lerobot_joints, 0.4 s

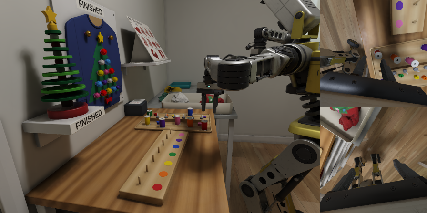R joints 115 48 -86 126 -63 97 -99, 306 -151 245, 0 0 -100, 0 -100 0, 110. L joints 118 99 -115 141 -94 101 -29, 247 362 109, -4 11 -99, 95 31 0, 41. Torso joints 380. Base. Camera -279 989 356, 80 -54 -27, -58 -82 -5
{"right_j1.pos": 115.2, "right_j2.pos": 47.6, "right_j3.pos": -86.3, "right_j4.pos": 126.2, "right_j5.pos": -62.9, "right_j6.pos": 97.5, "right_j7.pos": -99.0, "right_grip.pos": 100, "left_j1.pos": 118.1, "left_j2.pos": 98.6, "left_j3.pos": -115.5, "left_j4.pos": 140.6, "left_j5.pos": -94.0, "left_j6.pos": 100.6, "left_j7.pos": -29.2, "left_grip.pos": 37, "t1.pos": 380.2, "forward.pos": 0.0, "left.pos": 0.0, "turn_left.pos": 0.0}

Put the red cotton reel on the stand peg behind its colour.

{"right_j1.pos": 115.2, "right_j2.pos": 47.6, "right_j3.pos": -86.3, "right_j4.pos": 126.2, "right_j5.pos": -62.9, "right_j6.pos": 97.5, "right_j7.pos": -99.0, "right_grip.pos": 100, "left_j1.pos": 113.2, "left_j2.pos": 98.0, "left_j3.pos": -118.3, "left_j4.pos": 138.2, "left_j5.pos": -101.0, "left_j6.pos": 93.6, "left_j7.pos": -47.5, "left_grip.pos": 37, "t1.pos": 380.2, "forward.pos": -0.1, "left.pos": 0.0, "turn_left.pos": 0.0}
